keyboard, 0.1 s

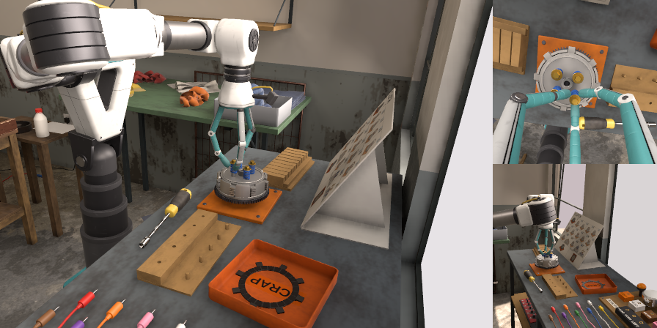R -14 372 859, 0 100 0, -67 0 -74, 16, tips 0 -14 199, 13 7 199, -12 8 199. Base. Camera 482, 2 40 92, 100 -4 0

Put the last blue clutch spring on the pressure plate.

> z4 thumb 0 -1 0
